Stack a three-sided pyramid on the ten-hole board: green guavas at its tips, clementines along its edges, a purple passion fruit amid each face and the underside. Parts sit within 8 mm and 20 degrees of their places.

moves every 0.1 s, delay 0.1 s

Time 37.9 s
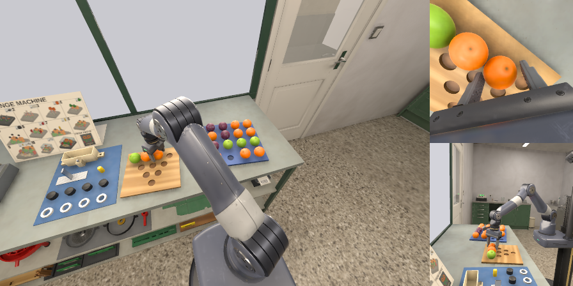C548 R426669380493600504542500591066e478563326

R509475500500501500500
R518469501500502500504
R532472504500503501500
R544481506500504500500
R550489508500505500500
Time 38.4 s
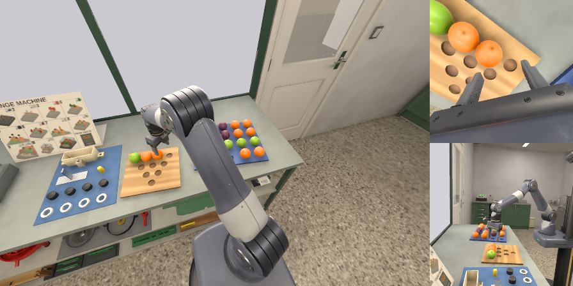C548 R436656381492600504546500589070e485554323

R552494509500505500500
R553497510500505500500
R551498510500505500500
R551499509500505499500
R551499509500505499500
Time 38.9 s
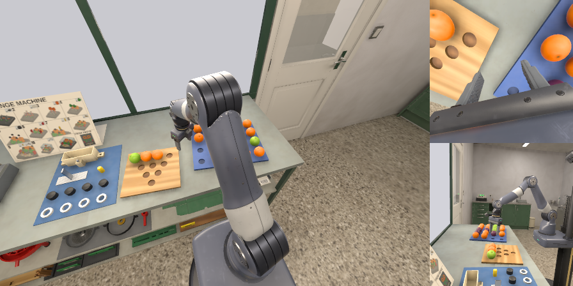C548 R464654386492600505554500584070e500546323

R552499510500505500500
R551498510500505500500
R551499509500505499500
R551499509500505499500
R551499509500505500500
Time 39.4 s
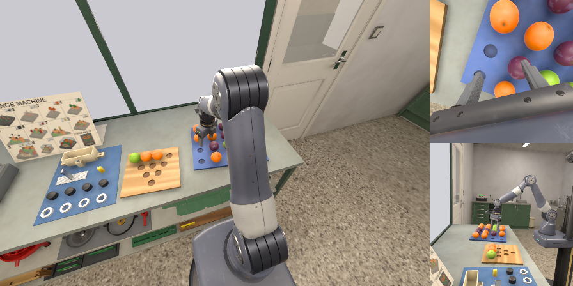C548 R492653392493600505562500579070e512543324

R551500510501505500500
R549502509501505500500
R544503508500505499500
R530505506
R518506503500502500500
